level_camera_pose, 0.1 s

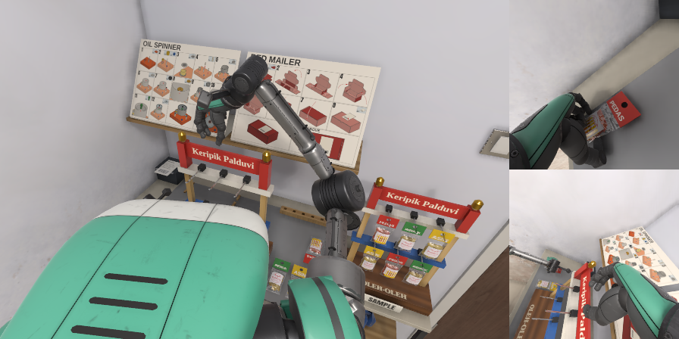R -102 336 603, -5 99 11, -75 -11 66, 34, tips 15 23 125, 24 72 125, 7 71 125, -10 41 66, -22 39 60. L -426 830 707, -1 100 0, 93 1 -37, 30, tips 16 -16 108, 16 -78 109, 6 -44 71, -10 -40 63, -21 -39 57. Base. Camera 841, 2 59 81, 100 -3 0
R475584401495599511425489566034t500500500i500500500m500500500r500500500l500500500 L393707427499600500593501463030t500500500i500500500m500500500r500500500l500500500 B500500500

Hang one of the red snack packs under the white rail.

L393708426499600499593501463015t500497500i500503501m500500497r500500498l500500498
